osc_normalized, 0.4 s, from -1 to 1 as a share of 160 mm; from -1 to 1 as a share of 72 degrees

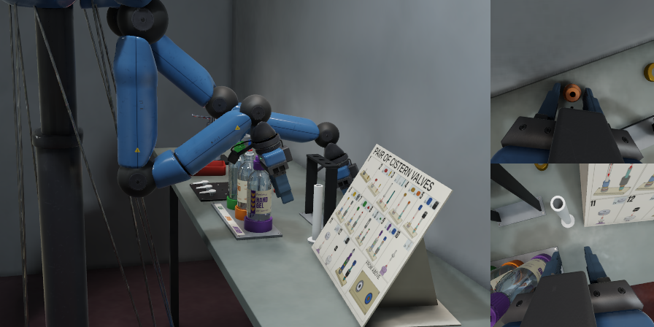R 415 -250 952, 34 -2 -94, -5 -100 0, 46. L 713 -28 843, 37 -21 -91, -50 -87 0, 46. Base. Camera -77 -1704 1383, 25 94 -23, 97 -26 2

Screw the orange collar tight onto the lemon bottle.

[0.000, 0.000, 0.000, 0.000, 0.000, 0.000, 0.01, -0.001, -0.004, -0.010, 0.000, 0.000, 0.000, 0.43, 0.000, 0.000, 0.000]
